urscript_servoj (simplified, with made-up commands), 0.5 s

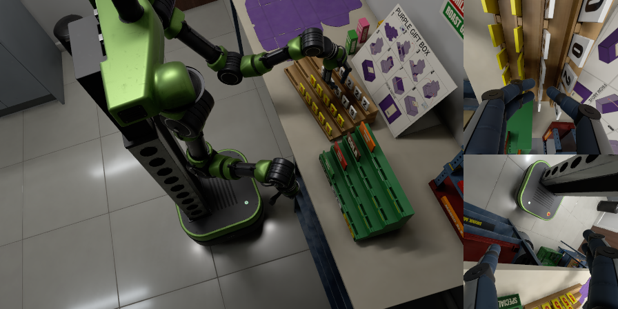R joints 42 -12 135 4 -110 -162, 279 -346 924, -17 46 -87, -52 71 48, 126, tips 0 -75 146, 12 74 147, -12 74 147. L joints -27 29 94 -11 -77 -145, 639 -70 1011, 10 -27 -96, 99 8 8, 18, tips 0 18 145, 12 -17 146, -12 -17 147. Torso joints 634. Base. Camera 150 -831 2210, 1 46 -89, 94 -30 -15
right: servoj([0.7310, -0.2127, 2.3506, 0.0647, -1.9169, -2.8243])
right: rq_move(0)
right: set_thumb([0.000, -0.075, 0.146])
right: set_index([0.012, 0.074, 0.147])
right: set_middle([-0.012, 0.074, 0.147])
left: servoj([-0.4695, 0.5019, 1.6470, -0.1932, -1.3511, -2.5317])
left: rq_move(219)
left: set_thumb([0.000, 0.018, 0.145])
left: set_index([0.012, -0.017, 0.146])
left: set_middle([-0.012, -0.017, 0.147])
set_torso([0.634])
set_base([0.000, 0.000, 0.0000])

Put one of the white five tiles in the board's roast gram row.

right: servoj([0.7302, -0.2133, 2.3514, 0.0637, -1.9159, -2.8244])
left: servoj([-0.4653, 0.4951, 1.6436, -0.1923, -1.3409, -2.5347])
left: set_thumb([0.000, 0.017, 0.145])
set_base([0.000, 0.000, 0.0002])
